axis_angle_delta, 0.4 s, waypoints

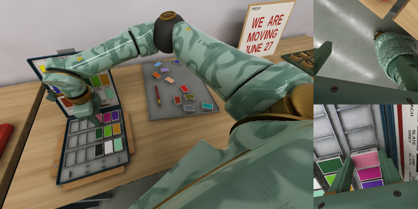R 498 -18 30, 0 0 -100, 92 -39 0, 43. L 324 403 193, 0 0 -100, 0 -100 0, 110. Base. Head -39 53. Camera 162 -47 435, 47 -38 -80, -63 -78 0

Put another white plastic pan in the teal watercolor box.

right position: -0.1 -0.1 -1.6; rotation: -0.38 0.04 -0.92 0.1; gripper: 3.0
left position: 0.0 0.0 0.0
base: 0.0 0.0 0.0
head: 0.2 0.0
